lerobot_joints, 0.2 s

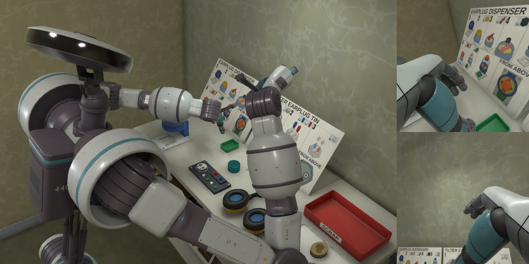R joints 56 34 -18 134 40 -71 71, 641 -70 561, 40 74 -55, 89 -15 43, 119, tips 21 -14 152, 30 130 154, 6 130 155. L joints 68 46 -69 103 17 -99 128, 754 307 138, 38 1 -93, -28 -95 -12, 61, tips 21 -17 153, 34 -99 155, 9 -99 155. Torso joints 535. Camera -253 -874 1193, 49 65 -58, 80 -60 0
{"right_j1.pos": 56.2, "right_j2.pos": 34.4, "right_j3.pos": -17.7, "right_j4.pos": 133.5, "right_j5.pos": 40.2, "right_j6.pos": -70.9, "right_j7.pos": 70.6, "right_grip.pos": 100, "right_thumb_x.pos": 21.3, "right_thumb_y.pos": -13.6, "right_thumb_z.pos": 151.9, "right_index_x.pos": 29.9, "right_index_y.pos": 129.6, "right_index_z.pos": 153.6, "right_middle_x.pos": 5.8, "right_middle_y.pos": 130.3, "right_middle_z.pos": 154.5, "left_j1.pos": 67.6, "left_j2.pos": 46.1, "left_j3.pos": -69.0, "left_j4.pos": 103.2, "left_j5.pos": 17.1, "left_j6.pos": -99.2, "left_j7.pos": 128.3, "left_grip.pos": 51, "left_thumb_x.pos": 21.4, "left_thumb_y.pos": -17.4, "left_thumb_z.pos": 153.2, "left_index_x.pos": 33.7, "left_index_y.pos": -98.7, "left_index_z.pos": 154.6, "left_middle_x.pos": 9.0, "left_middle_y.pos": -99.3, "left_middle_z.pos": 154.6, "t1.pos": 535.0}

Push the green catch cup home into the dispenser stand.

{"right_j1.pos": 56.2, "right_j2.pos": 34.4, "right_j3.pos": -17.7, "right_j4.pos": 133.5, "right_j5.pos": 40.2, "right_j6.pos": -70.8, "right_j7.pos": 70.5, "right_grip.pos": 100, "right_thumb_x.pos": 21.2, "right_thumb_y.pos": -13.5, "right_thumb_z.pos": 151.9, "right_index_x.pos": 30.0, "right_index_y.pos": 129.5, "right_index_z.pos": 153.6, "right_middle_x.pos": 5.7, "right_middle_y.pos": 130.2, "right_middle_z.pos": 154.5, "left_j1.pos": 65.7, "left_j2.pos": 40.5, "left_j3.pos": -67.3, "left_j4.pos": 96.4, "left_j5.pos": 17.7, "left_j6.pos": -100.6, "left_j7.pos": 135.5, "left_grip.pos": 51, "left_thumb_x.pos": 21.6, "left_thumb_y.pos": -17.1, "left_thumb_z.pos": 153.2, "left_index_x.pos": 33.8, "left_index_y.pos": -99.0, "left_index_z.pos": 154.6, "left_middle_x.pos": 9.0, "left_middle_y.pos": -99.9, "left_middle_z.pos": 154.5, "t1.pos": 534.8}
